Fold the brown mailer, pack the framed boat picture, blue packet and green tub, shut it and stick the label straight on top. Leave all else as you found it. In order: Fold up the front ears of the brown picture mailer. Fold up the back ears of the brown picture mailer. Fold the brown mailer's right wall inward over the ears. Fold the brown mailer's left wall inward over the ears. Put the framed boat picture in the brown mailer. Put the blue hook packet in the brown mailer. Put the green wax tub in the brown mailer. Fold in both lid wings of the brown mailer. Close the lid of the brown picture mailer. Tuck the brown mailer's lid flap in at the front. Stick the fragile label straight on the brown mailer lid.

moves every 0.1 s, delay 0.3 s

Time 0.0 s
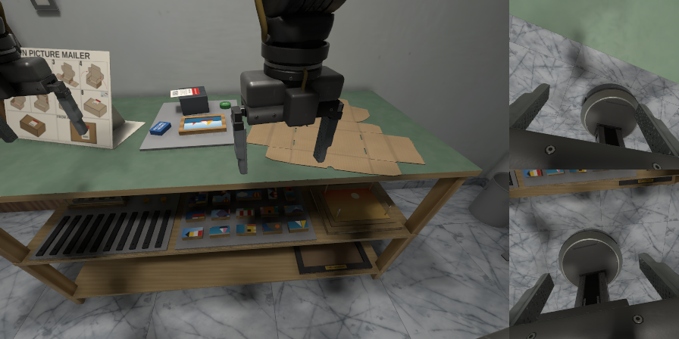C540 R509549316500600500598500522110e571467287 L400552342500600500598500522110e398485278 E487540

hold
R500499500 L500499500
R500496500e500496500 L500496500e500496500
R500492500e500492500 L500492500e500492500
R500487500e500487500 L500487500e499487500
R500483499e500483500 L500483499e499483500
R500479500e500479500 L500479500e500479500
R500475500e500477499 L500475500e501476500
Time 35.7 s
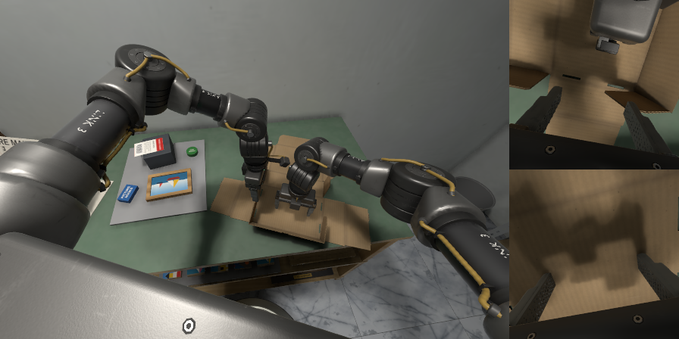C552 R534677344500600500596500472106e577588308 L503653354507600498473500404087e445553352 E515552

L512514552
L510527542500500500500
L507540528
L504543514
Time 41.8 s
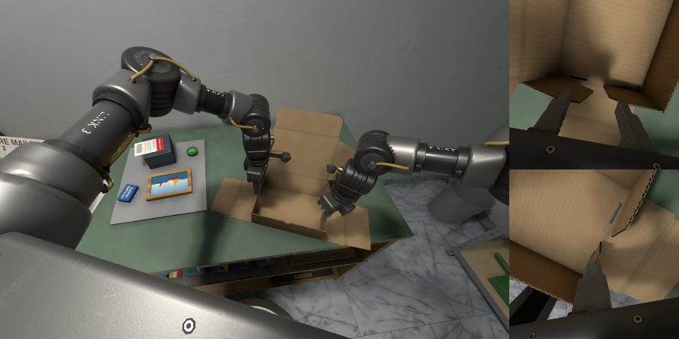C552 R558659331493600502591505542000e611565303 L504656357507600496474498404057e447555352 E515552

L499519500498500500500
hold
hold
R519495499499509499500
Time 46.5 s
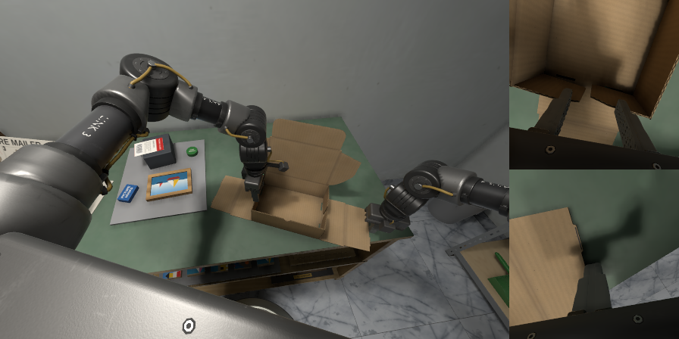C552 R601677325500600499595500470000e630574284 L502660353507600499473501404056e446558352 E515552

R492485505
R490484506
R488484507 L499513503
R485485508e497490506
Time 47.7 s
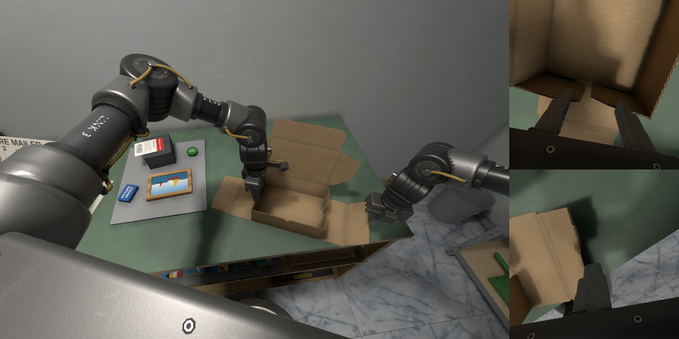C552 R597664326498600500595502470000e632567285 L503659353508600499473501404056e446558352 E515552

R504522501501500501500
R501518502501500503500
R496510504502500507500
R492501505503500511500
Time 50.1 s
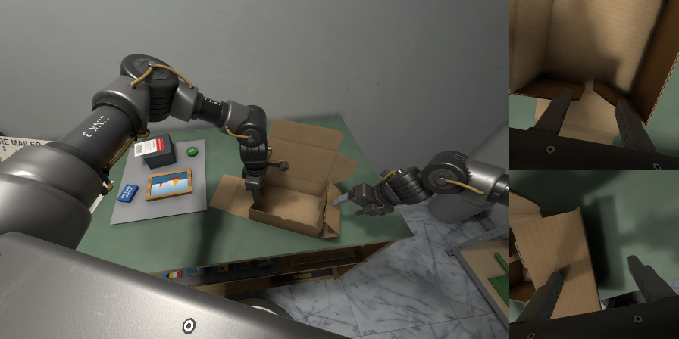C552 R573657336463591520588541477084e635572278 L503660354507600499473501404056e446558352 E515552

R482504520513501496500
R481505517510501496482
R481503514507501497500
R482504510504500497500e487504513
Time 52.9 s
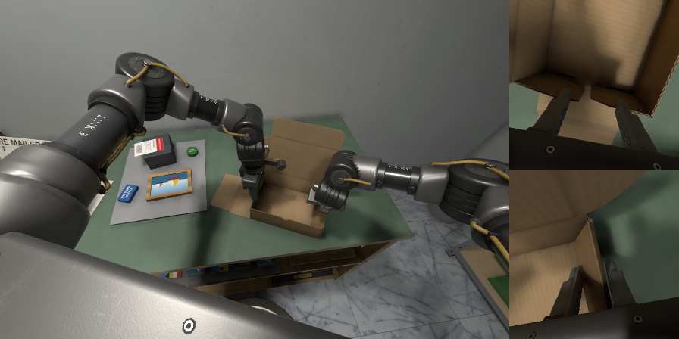C552 R560669346519591536594494467030e600581303 L501659355508600499472501404057e444557352 E515552

R504501501499500499500 L499507500499500501500
R504501501
R502501501499500499490 L499507500
hold
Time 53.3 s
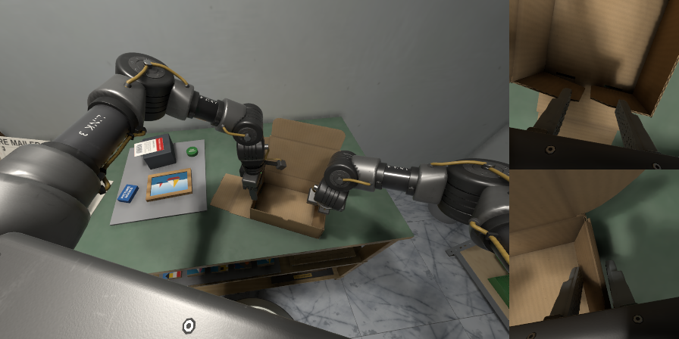C552 R561669346520591536594492466024e600581303 L501659355508600499472501404057e444557352 E515552

R500500501500501498491
hold
R499501502
hold
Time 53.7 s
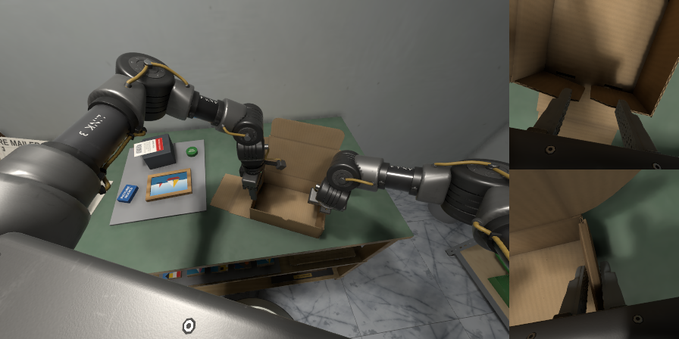C552 R561669346519591536594493467017e601580303 L501659355507600499472501404057e444557352 E515552

R499501502
R499501502500501498490
hold
R500503502499502497497
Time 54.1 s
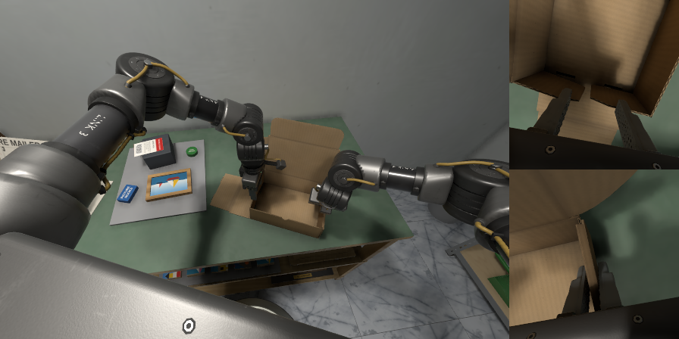C552 R561669346519591536594494467012e601580303 L501659355507600499472501404057e444557352 E515552

hold
hold
hold
hold
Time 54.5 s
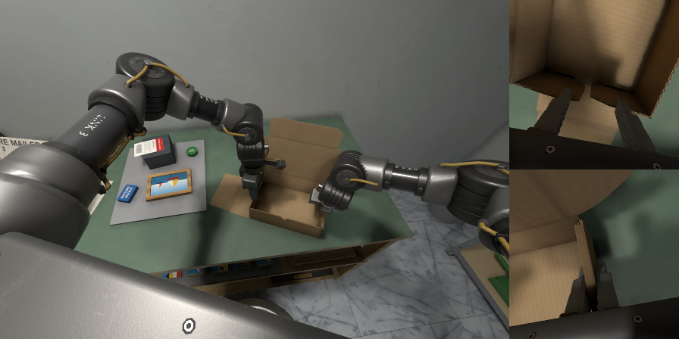C552 R561668346516592537595496468009e602580302 L501659355507600499472501404057e444557352 E515552

hold
R499502502499501497504
hold
R500503502500501497497
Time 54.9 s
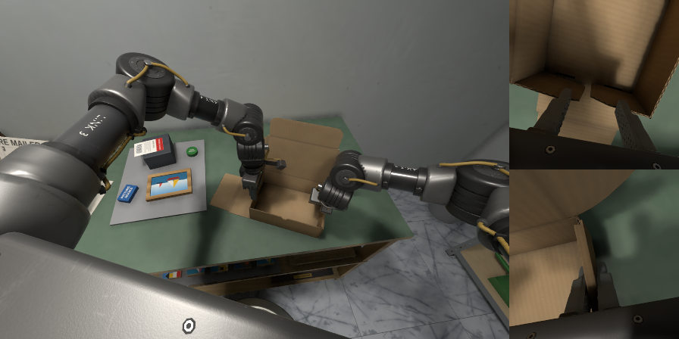C552 R561668346517592536594495468009e602580302 L501659355507600499472501404057e444557352 E515552

R500509502500501498500
R500514502
R498518501499501499496
R498522501499501499490
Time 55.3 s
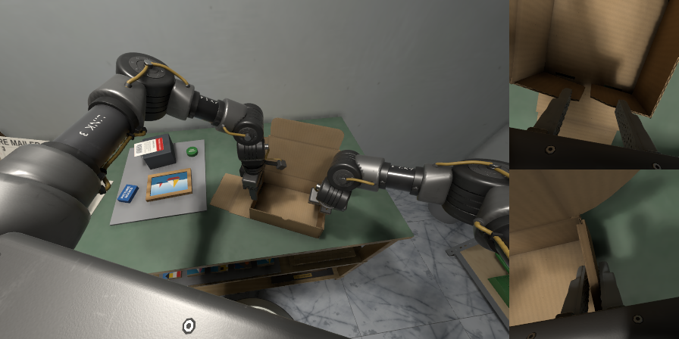C552 R561669346519591536594493467014e601580303 L501659355507600499472501404057e444557352 E515552

R498523501
R501526500498502496503
R502530500
R502532500
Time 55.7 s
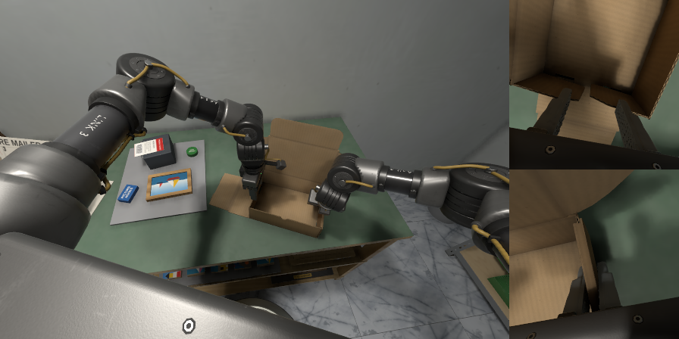C552 R561671348516591537595497468010e603583302 L501660356507600500472502404057e444558353 E515552

R502519504e489516498
R502519504e492517496
R501519504501501497497
hold
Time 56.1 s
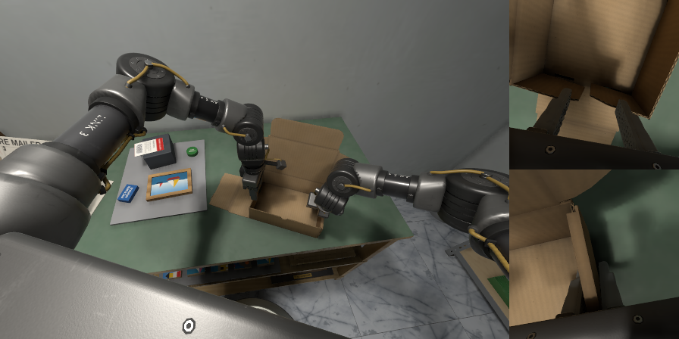C552 R561676346518592535594494468014e601586302 L501659355508600499472501404057e445558353 E515552

R501518505502501498496
R501518505502501498490
R502518505502501497500
hold
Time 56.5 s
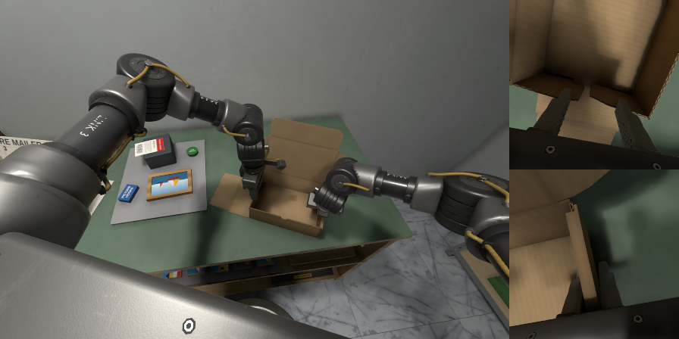C552 R561676347518592534594494468013e601587302 L501660356507600499472501404057e445558353 E515552

R502518505501501494503
hold
R502518505
hold
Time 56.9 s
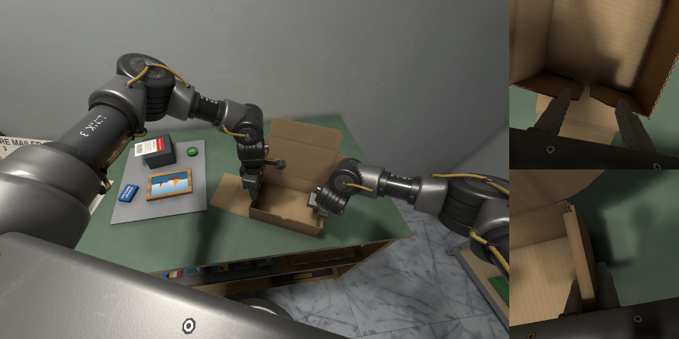C552 R561676347515593535594497467010e602587301 L501659356507600499472501404057e444558353 E515552

R501515505 L498497502498499500497
R501509505 L494477503497496499500
R501505506503501496500 L488465507495491496486e471476502
L479472510492483492500e453485500
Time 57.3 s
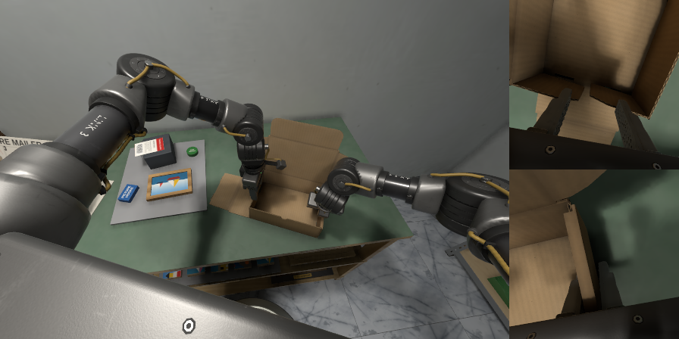C552 R561676346517593534594495467013e601587301 L501659356507600499472501404057e444558353 E515552

L471490510489477489488e441502496
R501506502502501497497 L467502511487475488500e436514491
L468506513488474487489e439516488
R501507502 L469509513488474488500e444520485
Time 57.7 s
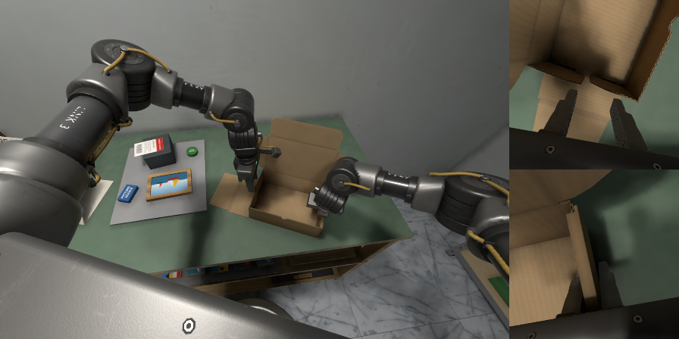C552 R561675346518592534594494468014e600587301 L495649356515599493488495401036e428552352 E515552

R501507502502501498493 L469509513489473491492e452518484
L469511513491472495500e460516484
L470513513493471500496e470511487
R504507501501501495503 L472515511495471505500
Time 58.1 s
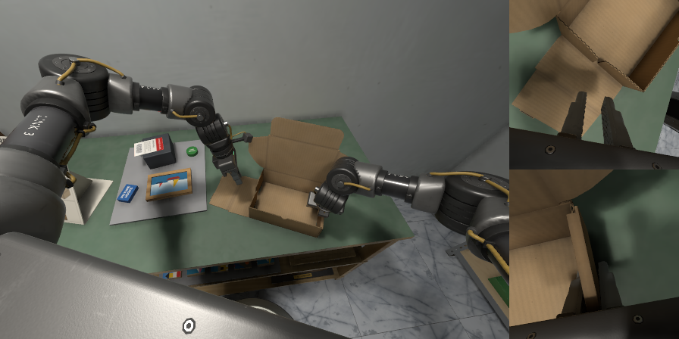C552 R561675346518592535594494468012e601586300 L483651361534593486520479404014e407559347 E515552

L476515510496472510500
L478516509497472514500
L479516509498473516500
L480516508498474517500
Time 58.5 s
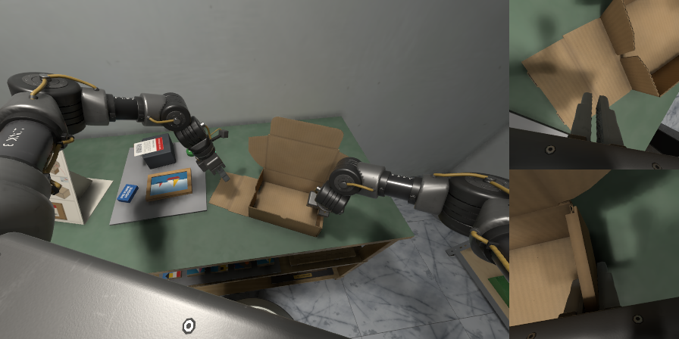C552 R560675346515592535595497468010e603586300 L473654365538592491550471418008e399562344 E515552

L480518507498475518492
R502507501501501497500 L480521506498475518500
L483526505499479516500e526510507
L489529503499487510500e523514505
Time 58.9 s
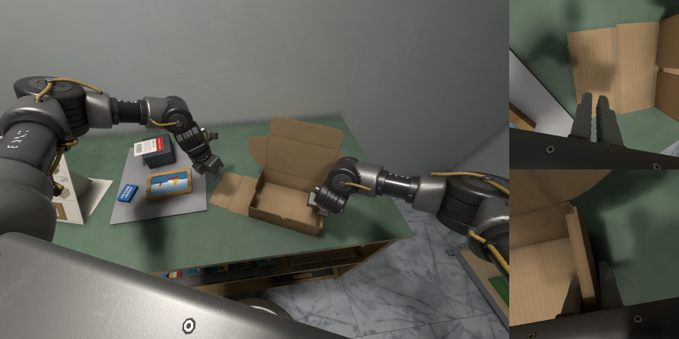C552 R561675346518592535594494468014e601586300 L463661368518598499583484447008e403564345 E515552

L495525502500494505500
L498516501
hold
hold
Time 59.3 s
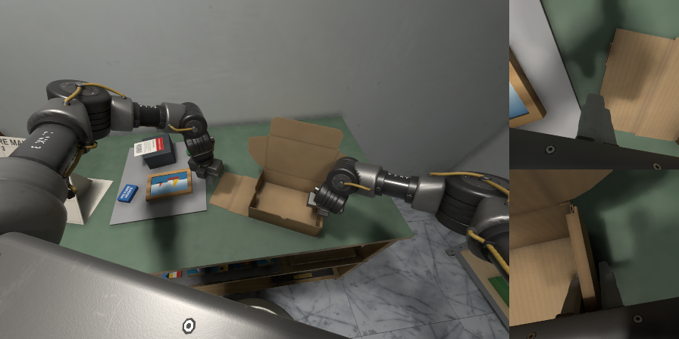C552 R561675346518592535594494468014e601587300 L457671369501600500595500469000e411569347 E515552

hold
hold
hold
L501501502
hold
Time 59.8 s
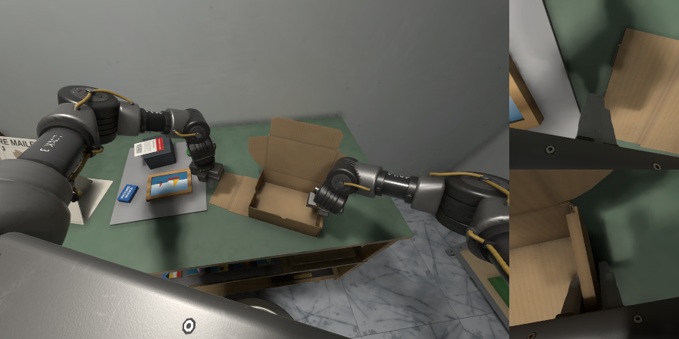C552 R561675346518592535595494468014e601587300 L457673370500600501595500470000e412570347 E515552

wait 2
L502506507499501500500
L503510512499502500500
L503511511500502500500
L502509505
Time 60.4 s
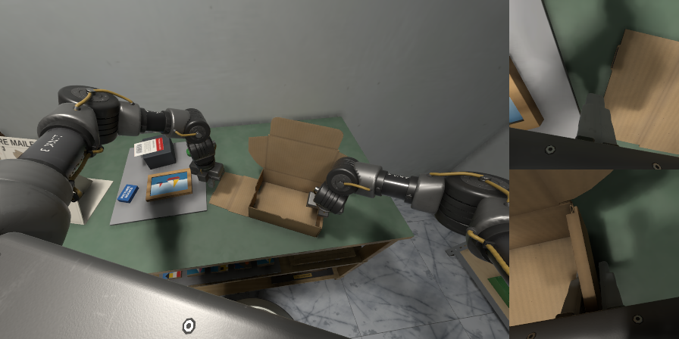C552 R561675346518592535595494468014e601587300 L457673370500600501595500470000e412570347 E515552

L501508501
L501507500
L503504500
L505502500
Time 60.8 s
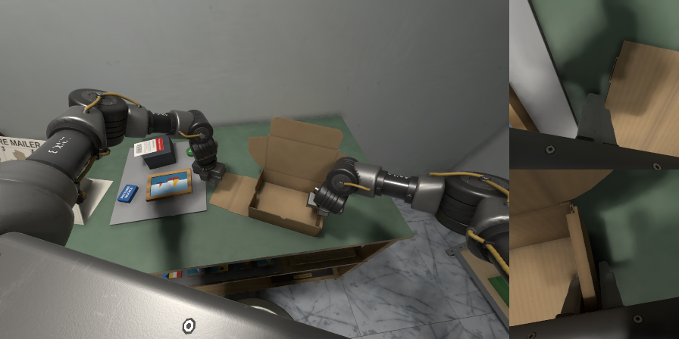C552 R561675346518592535594494468014e601587301 L458677373500600501595500468000e415573347 E515552

L507501499
L506501499
hold
L504501500
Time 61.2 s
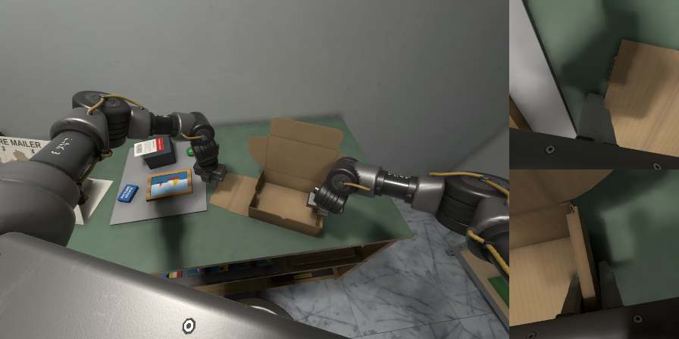C552 R561675346518592535594494468014e601587301 L459678372500600501595500468000e416574347 E515552

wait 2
L504499500
L504497500
L504494499
L505492499
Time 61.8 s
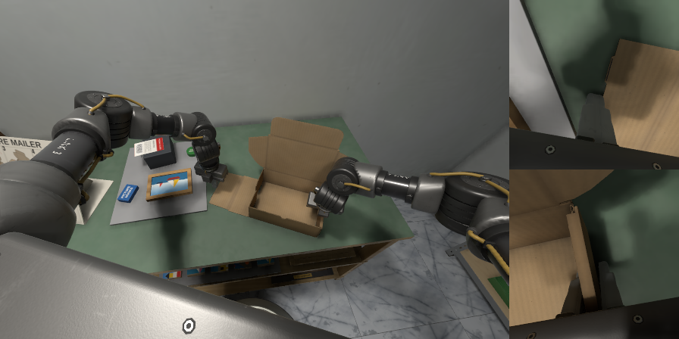C552 R561675346518592535595494468014e601587300 L460678372499600501595501468000e417574347 E515552

L506489499
L507487498
L509485498
L511484497
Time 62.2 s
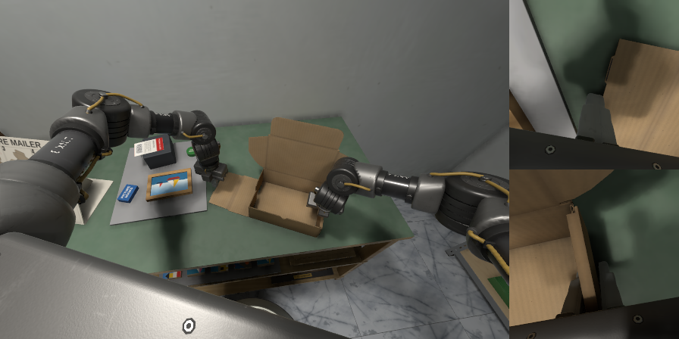C552 R561675346518592535595494468014e601587300 L460676372499600501595501468000e416572347 E515552

L513483497e503489503
L515483496e506489504
L517485495e507489504
L516489496e507494503
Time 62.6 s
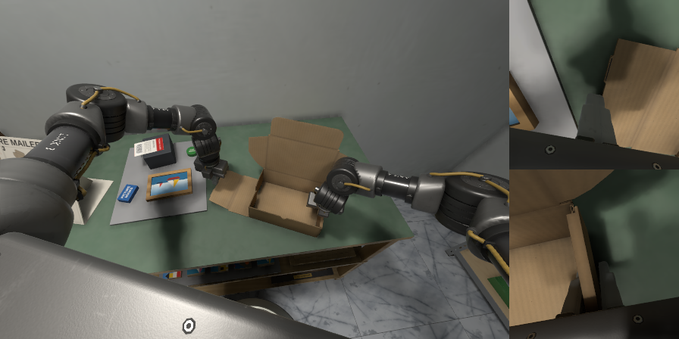C552 R561675346518592535595494468014e601587300 L461671372499600501595501468000e416569348 E515552

L506498499498501496500
L495507503497500494500
L486517505498500495500
L484520506499500498500
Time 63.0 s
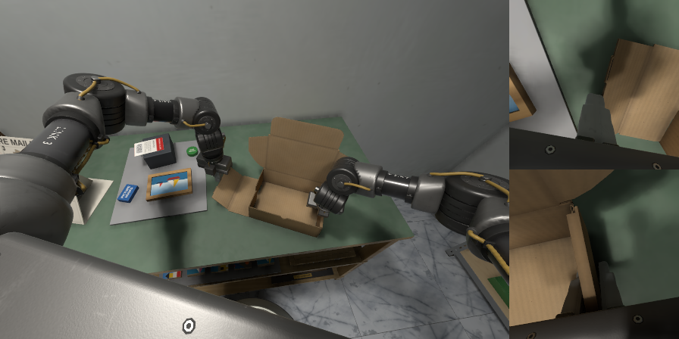C552 R561675346518592535595494468014e601587301 L466664370499600501595501468000e417565349 E515552

L487521505
L491522504
L496521503500500499500
L500518501499500497500
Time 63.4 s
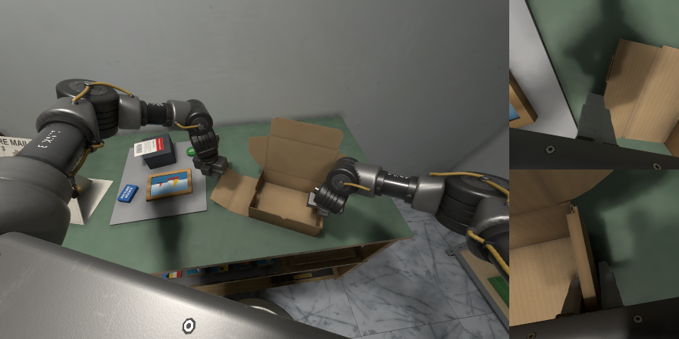C552 R561675346518592535594494468014e601587300 L462668372504600499595496468000e413568347 E515552

L505509500498500493500
L508500498496500489500
L510492498496500486500
L511488497495500485500
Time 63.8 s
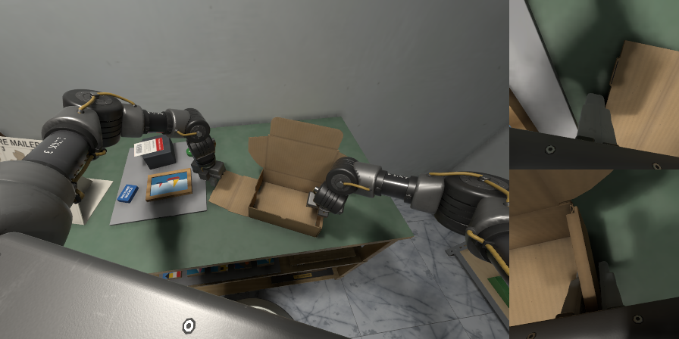C552 R561675346518592535594494468014e601587300 L459676373505600499594495468000e413573346 E515552

L516487496495500484500e483497495
L520488494494500484500
L526492492494501483500
L531495491495501484514
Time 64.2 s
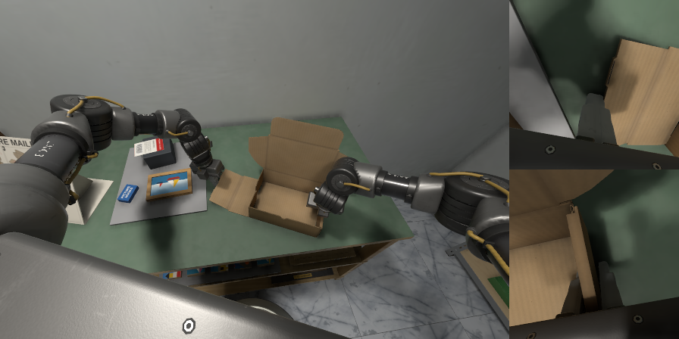C552 R561675346518592535594494468014e601587300 L462674372521598493592478469000e407573344 E515552

R501507502501502498497 L529495491496500488500
R501507501501501498496 L527491492497500493535
L522488493499500498500
L520483494500501502535
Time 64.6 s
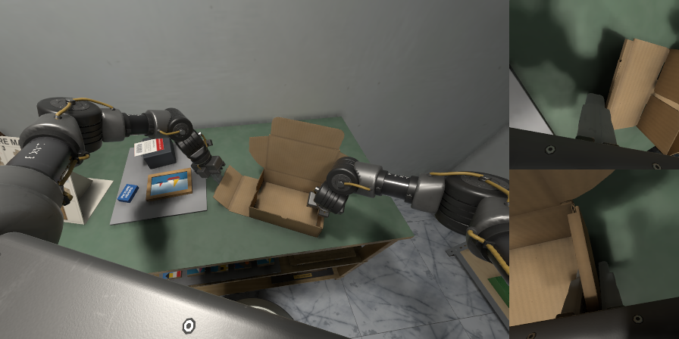C552 R561675346518592535594493468014e601586301 L469670369541590486585457471000e402574343 E515552

L515480496502500505500
L517479495502500506527
L522483495504500505500
L526487497505500502513
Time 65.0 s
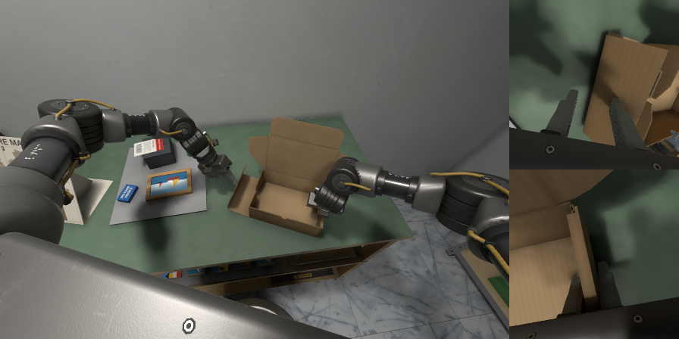C552 R561675346518592535594494467012e601587300 L478664366544588485584453472055e403573343 E515552

L527494501508500499500e510497504
L524499505510500497500
L524502506513500496500
L525502507514500496496
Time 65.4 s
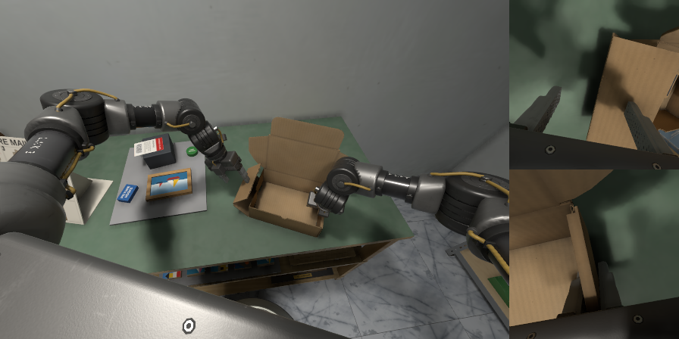C552 R561675346518592535594494467012e601587301 L486657364540591491586459469083e407570346 E515552

L526503508515500496500
L526503508514499495485
L525504506513499496500
L524503503510499497482
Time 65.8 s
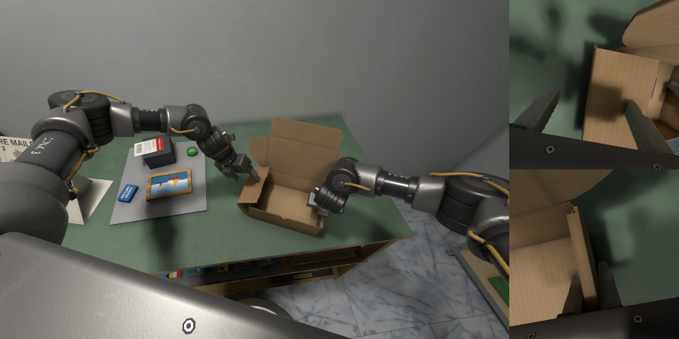C552 R561675346518592535594494467012e601587300 L495657366545589506583460462079e410573346 E515552

L522503500508500499500
L519503497505500500500
L511503498
L505502499501499500500
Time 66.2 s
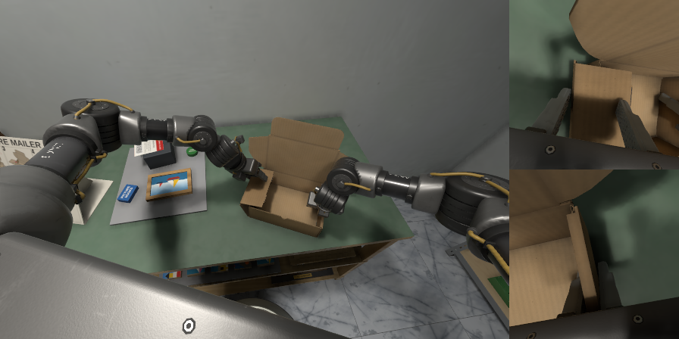C552 R561675346518592535594494467012e601587300 L505658367549585520582463456049e413577345 E515552

hold
hold
hold
L501508498501497507500e517496505
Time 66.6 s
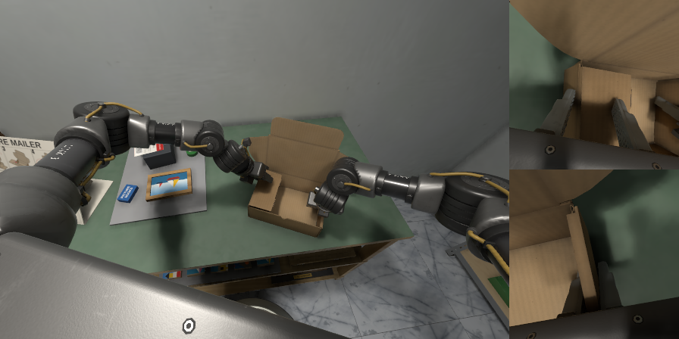C552 R561675346518592535594494467012e601587300 L508658366549584524582465455048e415578346 E515552

L502514496503494514500
L502518496505492518500
L502520497505492518500
L501519499505492517500
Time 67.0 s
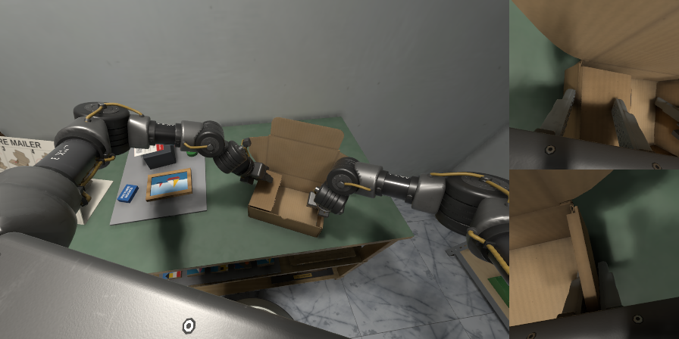C552 R561675346518592535594494467012e602587300 L509659366544586526585469457048e421577347 E515552

L500517501504493515492
L498514502503495512500
L496511502502496509490
L495509502501497506500
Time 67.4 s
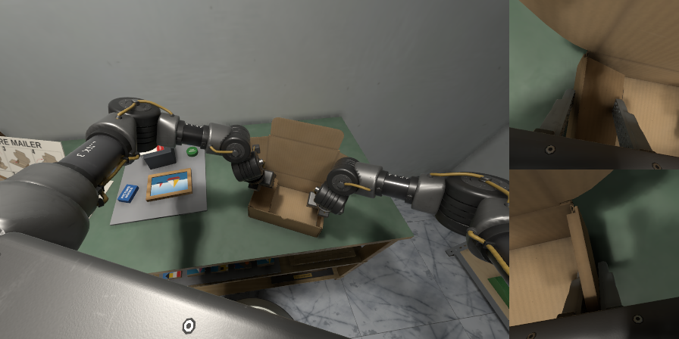C552 R561675346518592535594494467012e601587300 L509665365521591537593493465049e439578348 E515552

L494508503501497505490
L492506504501498504494e506499500
L493505503500498503490
L493504503500499502500
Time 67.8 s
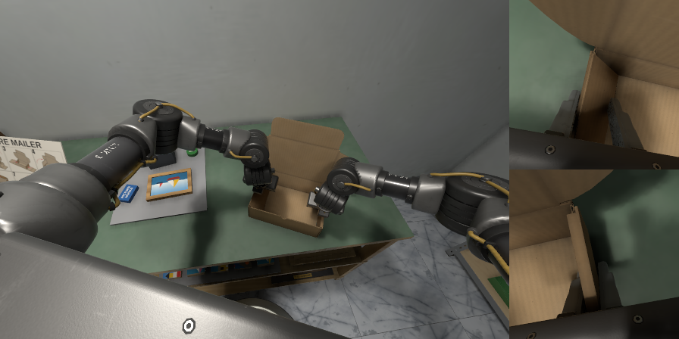C552 R561675346518592535594494467012e601587300 L506668366508591541595505470031e445579348 E515552

L494504503500499502500
R502507501501501497500 L495503503500499502493
L497503502500499502490
hold
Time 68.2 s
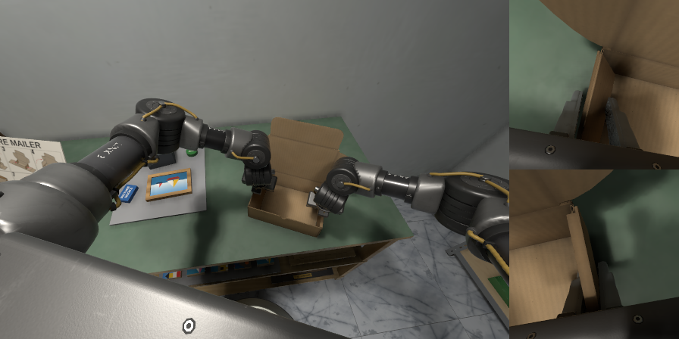C552 R561675346518592535594494467012e601587301 L504668366506591541595507471023e445578348 E515552

L497502502
hold
hold
L499502502
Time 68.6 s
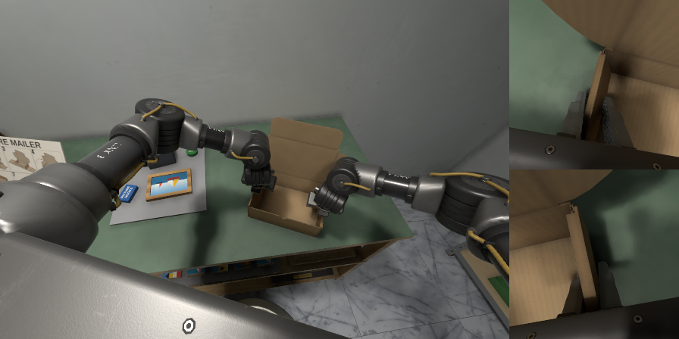C552 R561675346518592535594494467012e601587300 L504668366506591541595507471018e445578348 E515552

L499502502501499502492
L499501502
hold
hold
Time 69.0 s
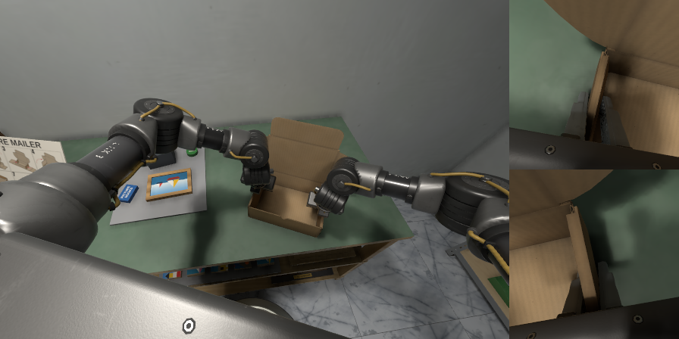C552 R561675346518592535594494467012e601587300 L504668366506591541595507471015e444578348 E515552

L500501502501499502494
hold
L500501501501498503500
hold
